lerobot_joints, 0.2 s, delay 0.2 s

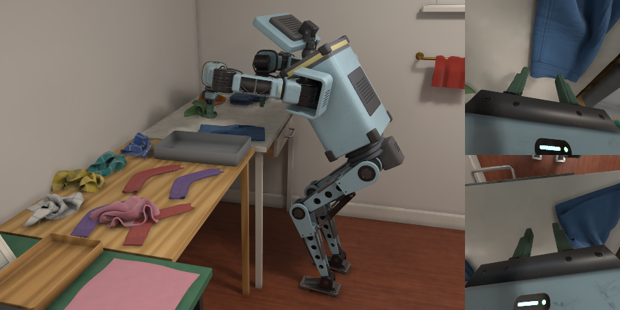R joints 124 19 -79 117 96 -100 81, 387 -28 901, 0 -1 -100, -31 95 0, 40. L joints 134 26 -101 86 92 -83 77, 597 138 864, 12 5 -99, -30 95 1, 54. Torso joints 311. Base. Camera -512 2043 1489, 43 -83 -36, -89 -45 -2
{"right_j1.pos": 124.5, "right_j2.pos": 18.6, "right_j3.pos": -79.4, "right_j4.pos": 116.9, "right_j5.pos": 96.2, "right_j6.pos": -99.5, "right_j7.pos": 80.6, "right_grip.pos": 36, "left_j1.pos": 133.5, "left_j2.pos": 26.4, "left_j3.pos": -100.8, "left_j4.pos": 86.4, "left_j5.pos": 92.1, "left_j6.pos": -83.3, "left_j7.pos": 76.7, "left_grip.pos": 50, "t1.pos": 311.2, "forward.pos": 0.0, "left.pos": 0.0, "turn_left.pos": 0.0}

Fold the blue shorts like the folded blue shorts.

{"right_j1.pos": 122.8, "right_j2.pos": 11.2, "right_j3.pos": -81.6, "right_j4.pos": 111.6, "right_j5.pos": 92.6, "right_j6.pos": -97.8, "right_j7.pos": 78.8, "right_grip.pos": 36, "left_j1.pos": 130.1, "left_j2.pos": 24.6, "left_j3.pos": -101.5, "left_j4.pos": 84.2, "left_j5.pos": 89.5, "left_j6.pos": -80.8, "left_j7.pos": 76.7, "left_grip.pos": 50, "t1.pos": 311.2, "forward.pos": -0.1, "left.pos": 0.0, "turn_left.pos": 0.0}
